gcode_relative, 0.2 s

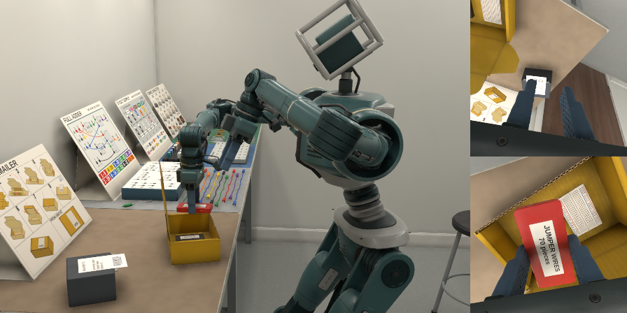R 459 -43 124, -1 0 -100, 29 96 -1, 45. L 399 194 317, 42 2 -91, -2 100 1, 30. Base. Camera 560 1408 656, -15 -96 -25, -99 15 0

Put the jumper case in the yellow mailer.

T1 G91 G1 X8.0 Y38.8 Z-8.7 A0.1 B0.1 C12.5 S42.4
